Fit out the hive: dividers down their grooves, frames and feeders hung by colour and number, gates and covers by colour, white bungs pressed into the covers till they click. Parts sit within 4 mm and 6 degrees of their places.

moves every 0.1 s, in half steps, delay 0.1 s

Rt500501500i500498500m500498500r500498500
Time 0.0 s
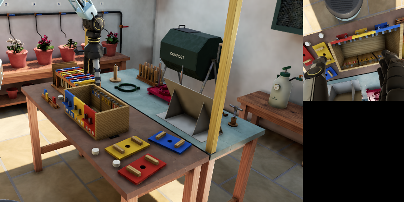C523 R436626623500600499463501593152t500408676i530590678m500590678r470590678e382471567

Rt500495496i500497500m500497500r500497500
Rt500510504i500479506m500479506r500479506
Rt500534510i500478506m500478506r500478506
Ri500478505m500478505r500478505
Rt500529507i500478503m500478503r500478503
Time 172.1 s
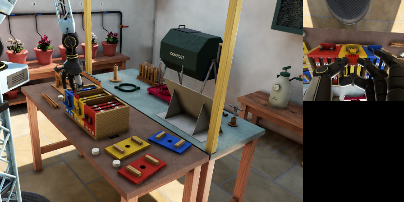C523 R411646621503599511437493577023t500474677i530567678m500520679r470477634e384467592

R569502419e539506444
R564514425e548514451
R554532438e561526461
R534550463e567538479
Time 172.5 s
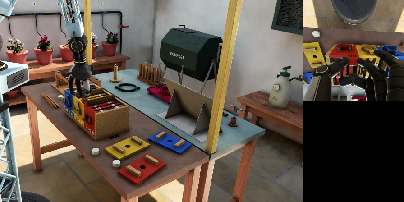C523 R424647607503599511437493577023t500474677i530567678m500520679r470477634e393469580

R517556485e565544495
R503540500e543532503
R499516502e518514504
Re502502501
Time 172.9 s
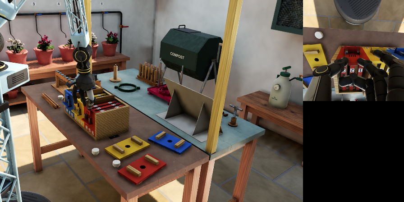C523 R430657600502599510437493577023t500474677i530567678m500520679r470477634e405476577

hold
R502500501
hold
hold
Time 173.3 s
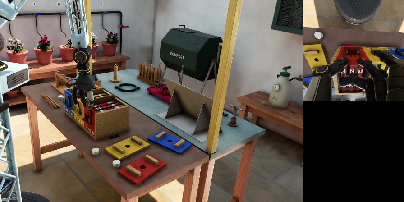C523 R430658600503599510437494577023t500474677i530567678m500520679r470477634e406477577

R498502499
R500506500499500502500
R499510502
R500512503499500502500
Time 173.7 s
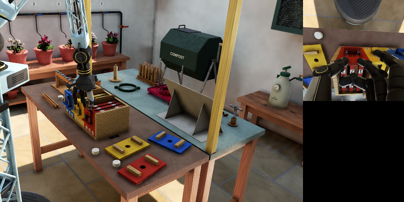C523 R430658600502599510437494577023t500474677i530567678m500520679r470477634e406477578

R500512500
R500512500
R500512500
R500512500
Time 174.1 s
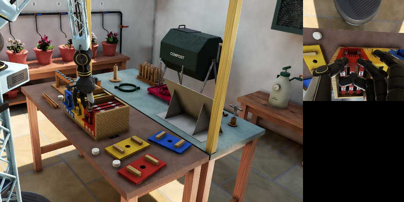C523 R430661600502600510437494577023t500474677i530567678m500520679r470477634e409479579

R498512499
R498512499
R500510500
R500510500
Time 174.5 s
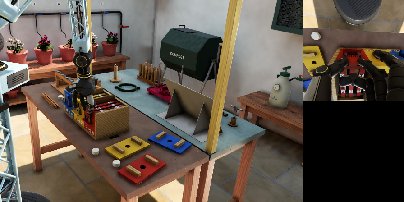C523 R429663600502600509437494577023t500474677i530567678m500520679r470477634e411481579

R500512500
R500512500
R500512500
hold
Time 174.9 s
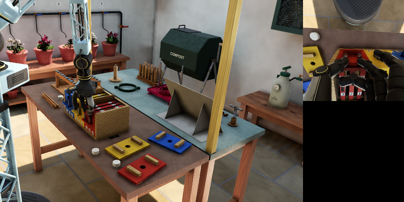C523 R430666600502600510437494577023t500474677i530567678m500520679r470477634e414483579

hold
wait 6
Rt500490500m500509500
Rt500484499
Rm500509499
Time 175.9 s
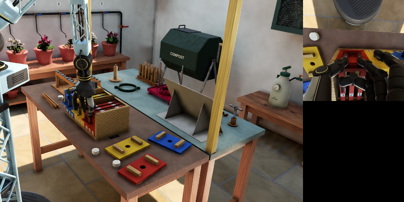C523 R430666600502600510437494577025t500473677i530567678m500521679r470477634e414484579

Rt500491499m500507500
Rt500501500m500502500
Rt500505501m500499501
Rt500506501
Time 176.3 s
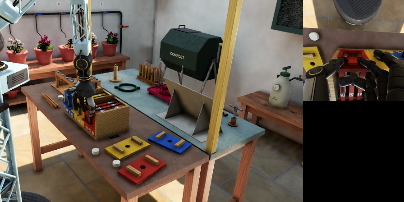C523 R430667600502600510437494577047t500460676i530567678m500530679r470477634e414484579

hold
hold
hold
hold
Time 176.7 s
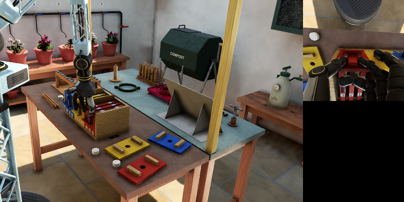C523 R430667600502600510437494577040t500465677i530567678m500529680r470477634e414484579

hold
hold
hold
R499472502t500495499i500470500m500508498r500551541
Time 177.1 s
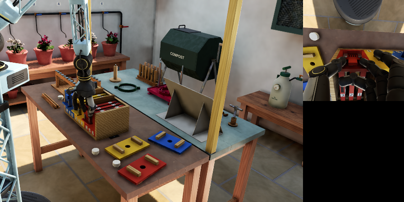C523 R430667600502600510437494577039t500466677i530567678m500528680r470477634e414484579

R500442500t500492499i500473500m500512498r500554541
R509416495500506500500t500488499i500483500m500514499r500549530
R524414489497518500500t500486500i500501500m500513500r500538510
R557440476496540502500t500487500i500508500m500512500r500526504
